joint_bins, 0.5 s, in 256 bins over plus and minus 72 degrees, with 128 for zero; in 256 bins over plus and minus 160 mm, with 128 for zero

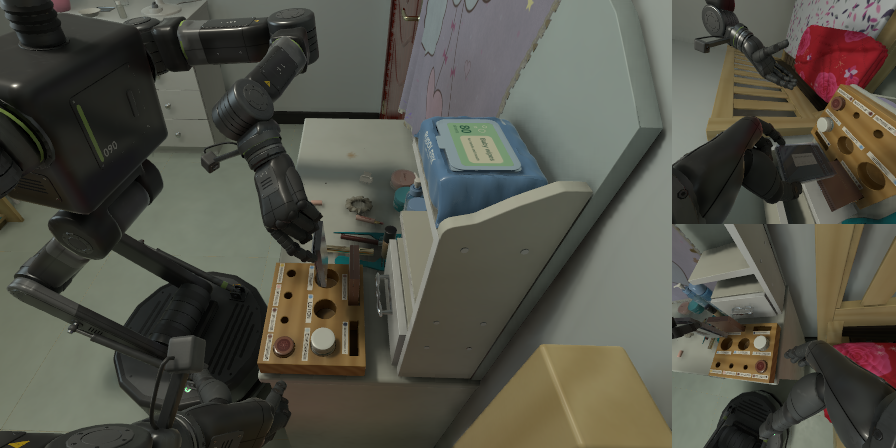R joints 104 77 -105 89 -53 66 -158, 446 -351 164, -41 67 -62, 87 7 -49, 96, tips 15 -12 123, 21 106 124, 4 106 125, -13 107 122, -28 104 102. L joints 101 9 -91 101 52 -60 12, 494 -135 215, 59 11 -80, -17 99 1, 40, tips 15 -9 124, 16 -82 125, 7 -45 63, -10 -43 56, -22 -42 51. Torso joints 233. Base. Camera 608 -510 639, -14 69 -71, 98 20 0

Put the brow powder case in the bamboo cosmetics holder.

128 128 128 128 128 128 128 255 128 128 128 128 128 128 128 128 128 128 128 128 128 128 128 115 108 127 90 119 141 115 65 128 128 128 128 128 128 128 128 128 128 128 128 128 128 128 128 128 128 128
